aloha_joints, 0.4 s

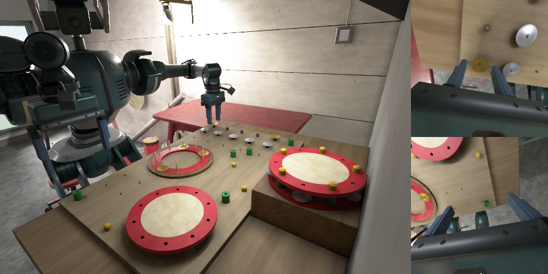R joints 121 52 -105 119 -69 90 -115, 375 -198 164, 0 0 -100, 0 -100 0, 110. L joints 120 101 -118 133 -93 94 -147, 281 389 51, 1 0 -100, 0 -100 0, 50. Torso joints 269. Base. Camera 869 -348 376, -60 69 -40, 77 64 -5
[2.086, 1.761, -2.054, 2.318, -1.623, 1.645, -2.563, 0.45, 2.110, 0.909, -1.828, 2.080, -1.202, 1.567, -2.013, 1.00, 0.269, 0.000, 0.000, 0.000]

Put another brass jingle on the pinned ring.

[2.064, 1.763, -2.071, 2.319, -1.649, 1.614, -2.565, 0.23, 2.109, 0.909, -1.828, 2.080, -1.202, 1.567, -2.013, 1.00, 0.269, 0.000, 0.000, 0.000]
